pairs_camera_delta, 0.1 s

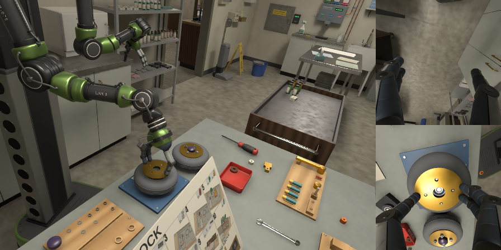R -106 141 836, -13 86 49, -78 -39 48, 75, tips 0 -44 144, 12 48 147, -12 48 147. L -329 -394 1500, -5 79 60, -91 -28 29, 126, tips 0 75 145, 12 -74 147, -12 -74 147. Base. Camera 648, 12 -86 -50

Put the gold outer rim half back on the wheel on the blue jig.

R: position x=-5 y=+15 z=+10 rotation rx=+0.2 ry=-0.2 rz=+0.5 grip=-15 thumb thumb_x=+0 thumb_y=+42 thumb_z=-12 index index_x=+0 index_y=-37 index_z=-7 middle middle_x=+0 middle_y=-37 middle_z=-8 | L: position x=+1 y=+0 z=-1 rotation rx=+0.1 ry=+0.0 rz=+0.0 | base forward=+0 left=+0 turn_left=+0.0
